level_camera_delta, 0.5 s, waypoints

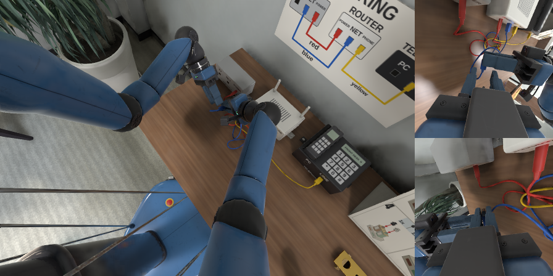R 71 674 403, -43 71 56, 43 71 -56, 12. L 30 650 410, 43 71 -56, 43 -70 -56, 33. Base. Camera 754, 0 93 38, 100 0 0

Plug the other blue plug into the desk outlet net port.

R500499498500500500488 L510518485500500500500 B500500500
